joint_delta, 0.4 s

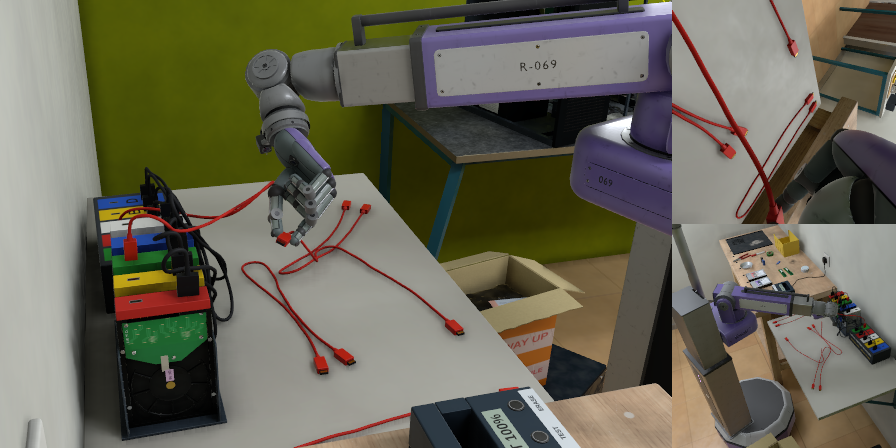R joints 48 81 83 44 -107 156, 501 -261 159, 74 40 -53, -63 70 -34, 0, tips 15 39 122, 16 64 123, 7 33 71, -8 29 64, -17 31 57. Torso joints 705. Base. Camera 971 517 604, -52 -74 -43, -82 57 2

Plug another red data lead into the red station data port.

R529524466511584216501t501510496i501491498m500500499r500500499l501500500
